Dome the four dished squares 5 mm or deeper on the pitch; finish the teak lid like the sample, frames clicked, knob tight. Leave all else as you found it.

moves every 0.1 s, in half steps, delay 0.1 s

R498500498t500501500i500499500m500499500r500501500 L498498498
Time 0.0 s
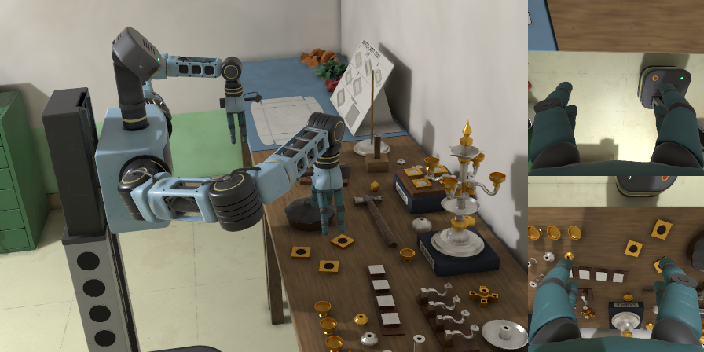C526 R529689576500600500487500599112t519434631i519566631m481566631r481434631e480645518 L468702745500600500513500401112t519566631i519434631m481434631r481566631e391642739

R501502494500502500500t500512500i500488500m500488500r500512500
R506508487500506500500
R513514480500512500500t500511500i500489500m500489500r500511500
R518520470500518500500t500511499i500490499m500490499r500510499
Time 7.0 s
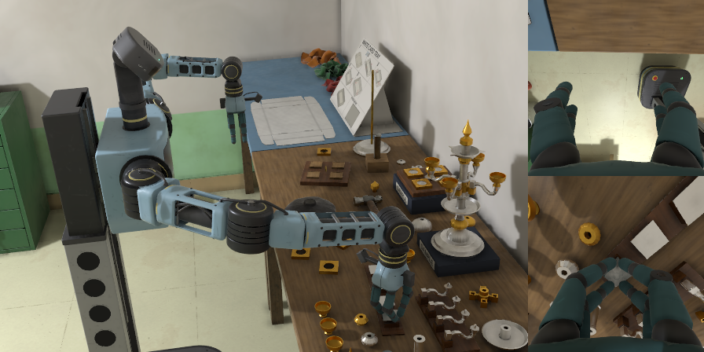C526 R560728534499600500570501571002t519493631i519511631m481512631r481490631e485662523 L468702744500600500513500401112t519566631i519434631m481434631r481566631e391642739

hold
hold
R497472508500488500500 L498500500
R491446519500470500500
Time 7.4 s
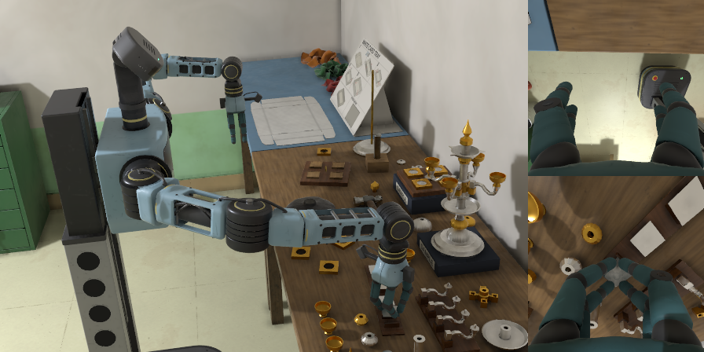C526 R559726534499600500570501571002t519493631i519511631m481512631r481490631e484661523 L468702744500600500513500401112t519566631i519434631m481434631r481566631e391642739

R484432542500438498500
R475436561500410500500e493464493
R471446575500390500500e498470498
R468452580500382502500
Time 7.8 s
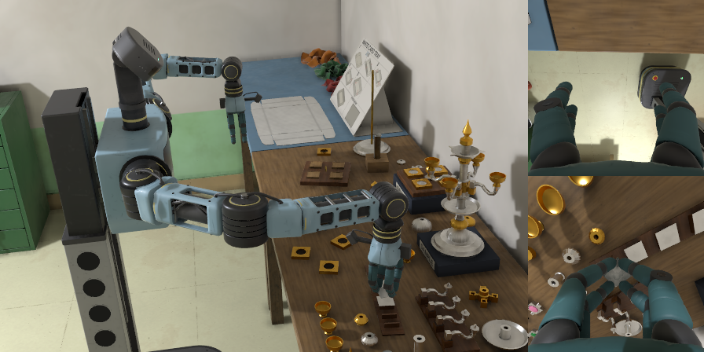C526 R557716542500600500539500592002t519493631i519511631m481512631r481490631e483657521 L467702745500600500513500401112t519566631i519434631m481434631r481566631e391642739

R468460582502380502500
R468466584502380500500
R466476586502380500500
R465484588502378500500
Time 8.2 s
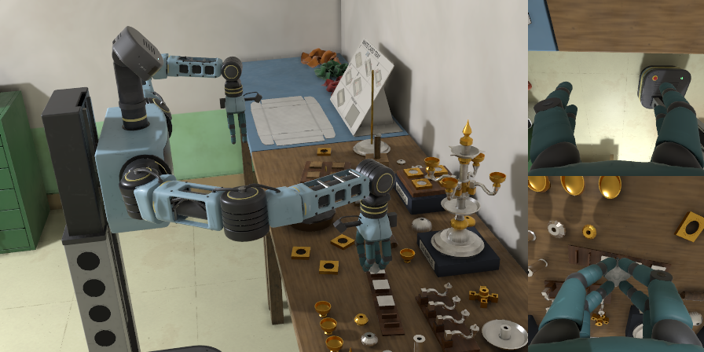C526 R552709556500600500471501596002t519493631i519511631m481512631r481490631e483654521 L468702745500600500513500401112t519566631i519434631m481434631r481566631e391641739

R465492588500378502500
R465498588500378502500
R465500590500378500500
R465500590502380500500
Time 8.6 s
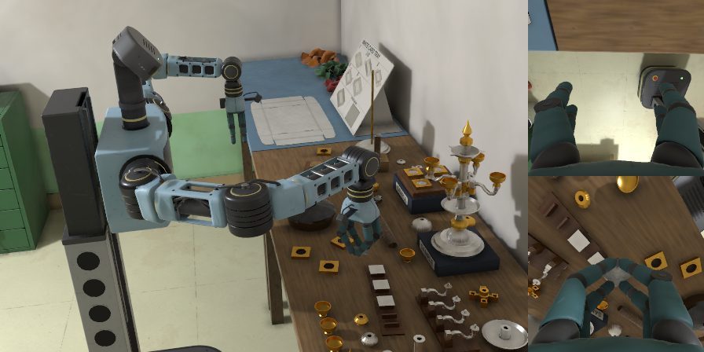C526 R546708571500600499415500553002t519493631i519511631m481512631r481490631e485653524 L468702745500600500513500401112t519566631i519434631m481434631r481566631e391641739

R465500590502380500500e519496537
R467500590502380500500
R467498590502378500500
R465500588500378500500
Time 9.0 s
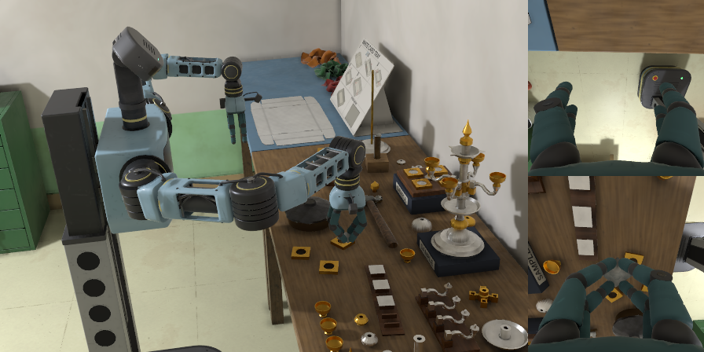C526 R541708587500600499401500485002t519493631i519511631m481512631r481490631e488653530 L468702745500600500513500401112t519566631i519434631m481434631r481566631e391642739

R465500588500378500500
R465500588500378500500
R465498590502380500500
R465498590502380500500
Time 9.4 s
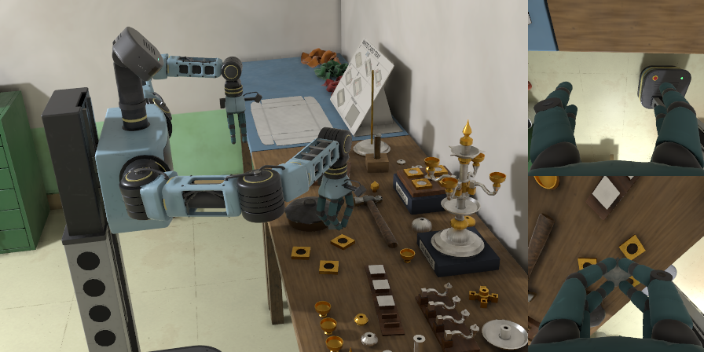C526 R535708602500600499436500423002t519493631i519511631m481512631r481490631e491653538 L468702745500600500513500401112t519566631i519434631m481434631r481566631e391642739

R465500590502380500500
R465500588500378500500
R465500588500378500500
R467498588500378500500
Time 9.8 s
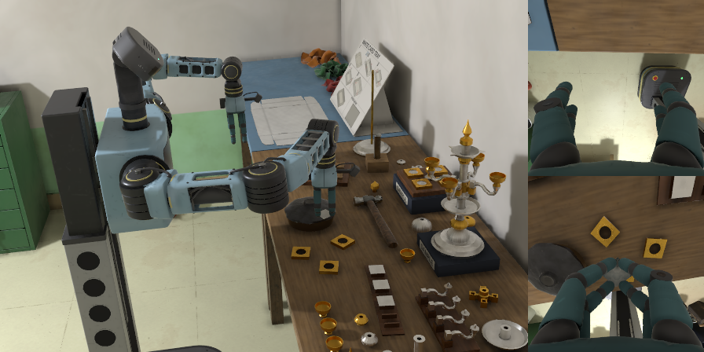C526 R530708618500600499501499400002t519493631i519511631m481512631r481490631e494654548 L468702745500600500513500401112t519566631i519434631m481434631r481566631e391642739

R467498590502378500500
R465498588502380500500
R466500586502382500500
R468500582500386500500
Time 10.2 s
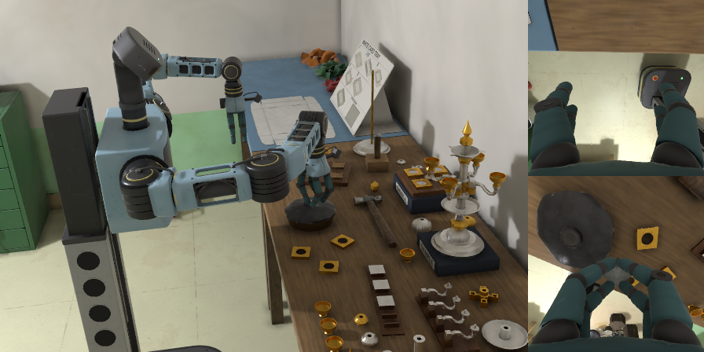C526 R524708633500600499566499425002t519493631i519511631m481512631r481490631e494655561 L468702745500600500513500401112t519566631i519434631m481434631r481566631e391642739

R472500569500404500500
R478500553500426500500
R486498530502456500500
hold
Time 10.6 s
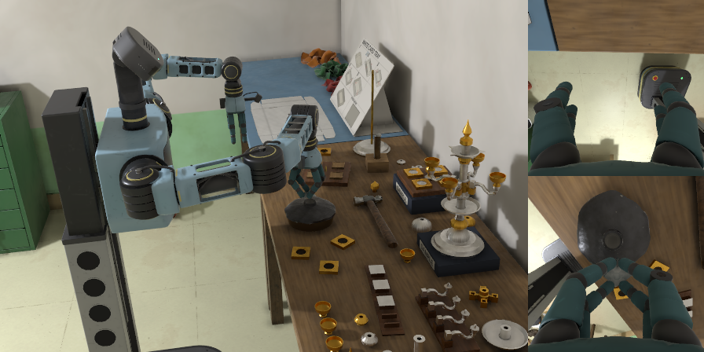C526 R520708645500600499595499469002t519493631i519511631m481512631r481490631e493655572 L467703745500600500513500401112t519566631i519434631m481434631r481566631e391642739

hold
hold
hold
hold
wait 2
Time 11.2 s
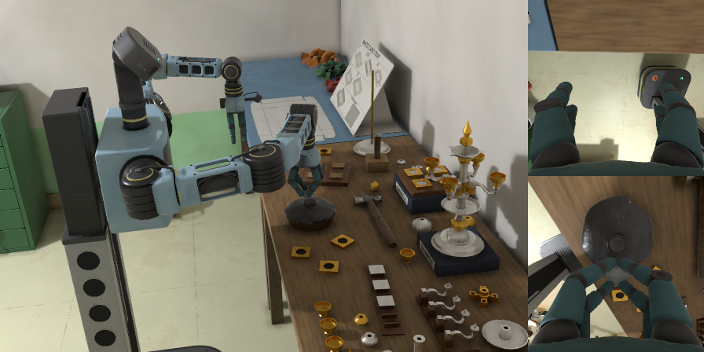C526 R520708646500600500597500474002t519493631i519511631m481512631r481490631e493655574 L468702745500600500513500401112t519566631i519434631m481434631r481566631e391642739

R499500496
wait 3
R504508513
R509518525
R512532540
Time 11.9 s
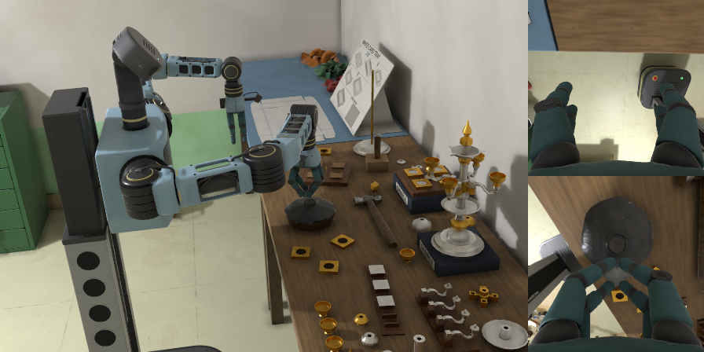C526 R520709647500600500597500474002t519493631i519511631m481512631r481490631e493655574 L468702745500600500513500401112t519566631i519434631m481434631r481566631e391642739

R512540542
R508542531
R504538515
R500526502
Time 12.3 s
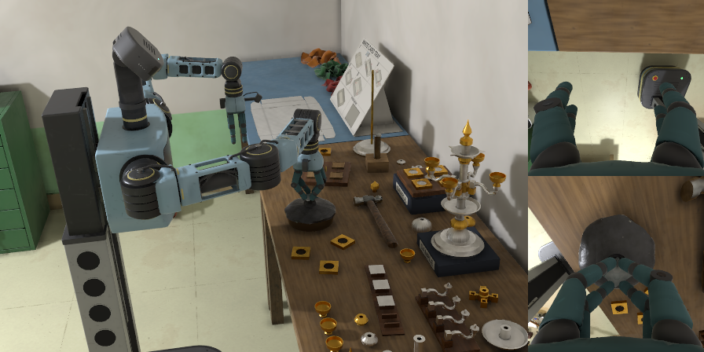C526 R522716653500600499597500474002t519493631i519511631m481512631r481490631e490659583 L468703745500600500513500401112t519566631i519434631m481434631r481566631e391642739

hold
hold
hold
hold
Rt499505498i500492497m500492497r500507497
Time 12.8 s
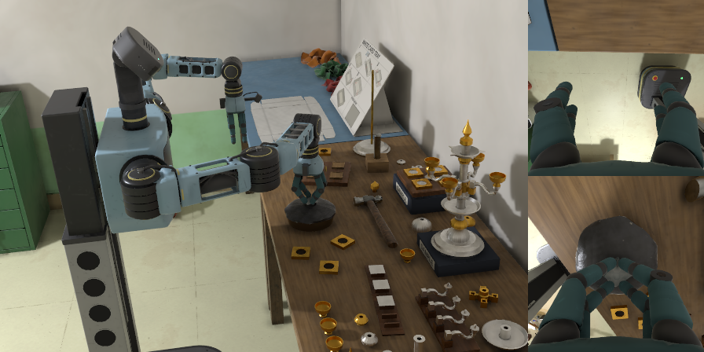C526 R522718653500600500597500474002t519493631i519511631m481512631r481490631e490660584 L468702745500600500513500401112t519566631i519434631m481434631r481566631e391642739

Rt499496499i500501499m500500499r500499499
Rt499486500i500510500m500509500r500489500
Rt499484500i500513500m500512500r500486500
Rt500486500i500512500m500512500
Rt500494500i500507500m500507500
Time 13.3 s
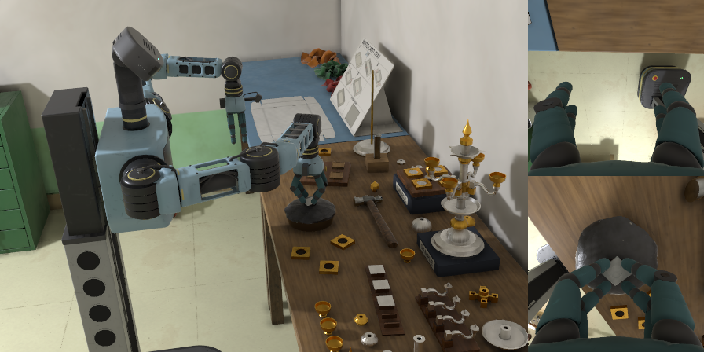C526 R522718653500600500597500474019t518482631i519518631m481518631r481482631e490660584 L468702745500600500513500401112t519566631i519434631m481434631r481566631e391642739

Ri500503500m500503500
Rr500499500
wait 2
R500470498
R502442500506500499500
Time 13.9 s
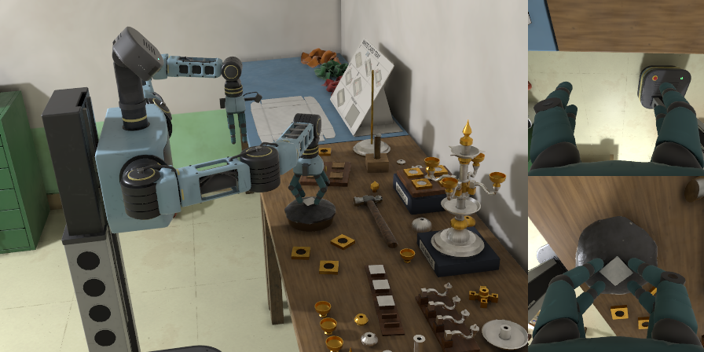C526 R522718653500600500597500474032t518476631i519524631m481524631r481476631e490660584 L468702745500600500513500401112t519566631i519434631m481434631r481566631e391642739

R507420505523498495500
R514418512544496492500
R520434517558496488500
R523452519568496488500
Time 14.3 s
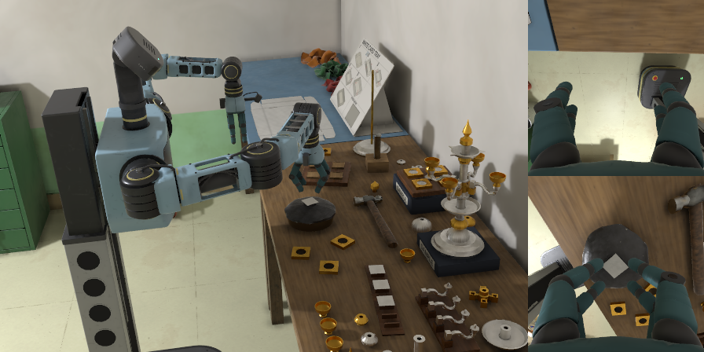C526 R523708655502599511597500475032t518476631i519524631m481524631r481476631e492656578 L467703745500600500513500401112t519566631i519434631m481434631r481566631e391642739

R525466522571496486500
R525474522573496486500
R527474524573494486500
R527476524575494486500
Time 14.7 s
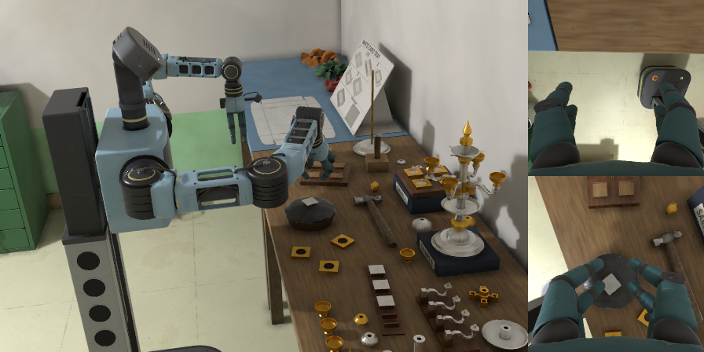C526 R528700660509587548598502478032t518476631i519524631m481524631r481476631e494661563 L468702745500600500513500401112t519566631i519434631m481434631r481566631e391642739

R527478526575494484500
R527480526575496484500
R527480526575496486500
R527480526573496486500
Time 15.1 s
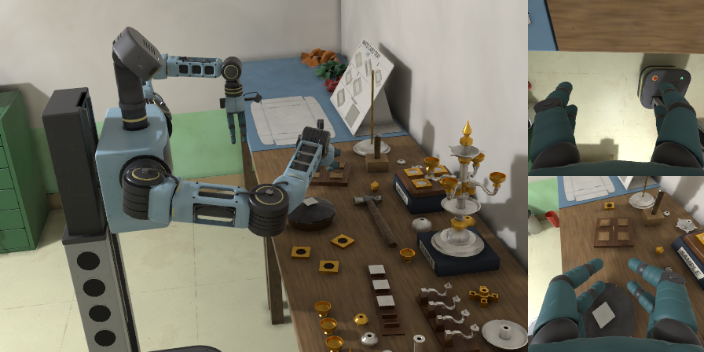C526 R533696665513559580598502483032t518476631i519524631m481524631r481476631e493673552 L468702745500600500513500401112t519566631i519434631m481434631r481566631e391642739

R529480526573496486500
R527482524569498486500
R523486519558500488500
R518492515546500490500
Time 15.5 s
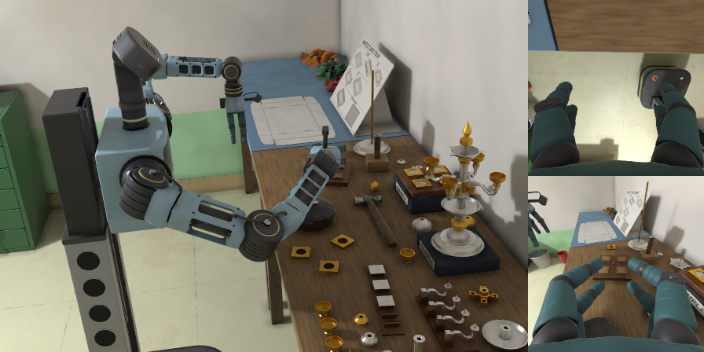C526 R537691671513521597599501487032t518476631i519524631m481524631r481476631e488689554 L468702745500600500513500401112t519566631i519434631m481434631r481566631e391642739

R511496508529500494500
hold
hold
hold
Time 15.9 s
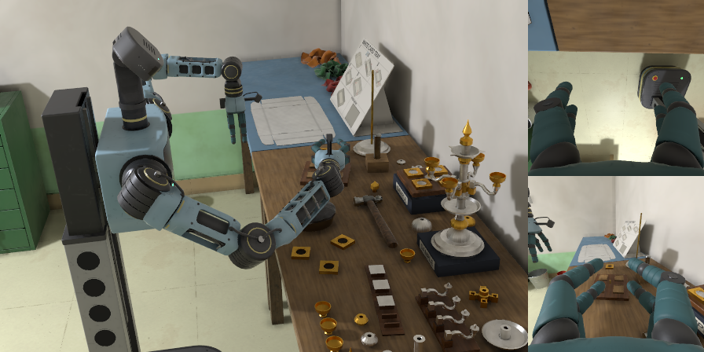C526 R540689673513501599599499487032t518476631i519524631m481524631r481476631e482699561 L468702745500600500513500401112t519566631i519434631m481434631r481566631e391642739

hold
hold
B505504500
B513512500
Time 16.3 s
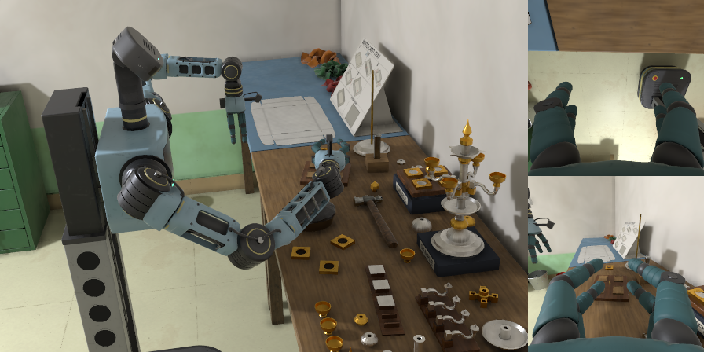C526 R540689673513500599599500487032t518476631i519524631m481524631r481476631e482699561 L468702745500600500513500401112t519566631i519434631m481434631r481566631e391642739

B524521500
B532529499
B540535499
B544540499
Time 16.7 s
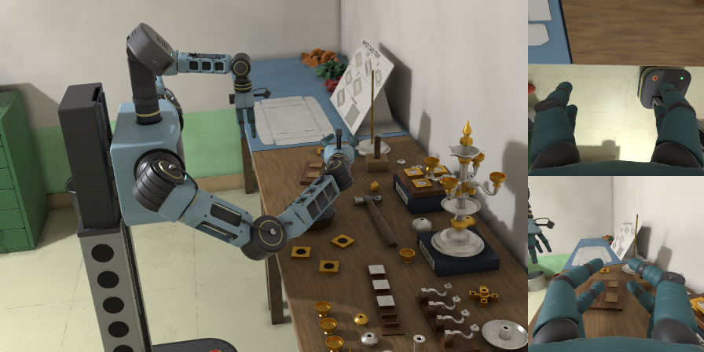C526 R549689683513500599599500487032t518476631i519524631m481524631r481476631e490699570 L477702755500600500513500401112t519566631i519434631m481434631r481566631e399642748

R498498500 B548543499
B549544499
B548543500
B544540500
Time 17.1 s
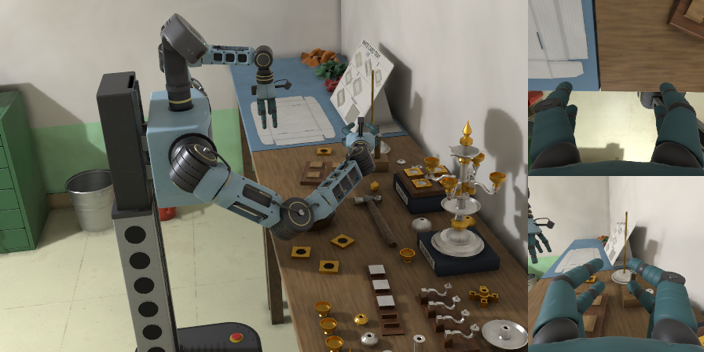C526 R568690704513500599599500487032t518476631i519524631m481524631r481476631e507699590 L495703776500600500513500401112t519566631i519434631m481434631r481566631e417642768

B539535499
B532529499
B524521499
B514513500
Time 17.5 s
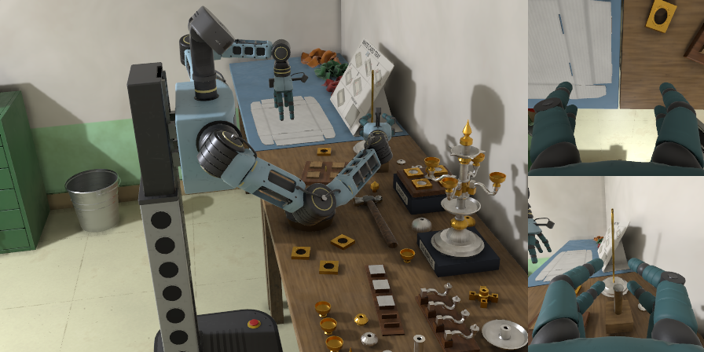C526 R582690720514500599599500486032t518476631i519524631m481524631r481476631e521699607 L509703792500600500512500401112t519566631i519434631m481434631r481566631e431641785

hold
hold
hold
hold
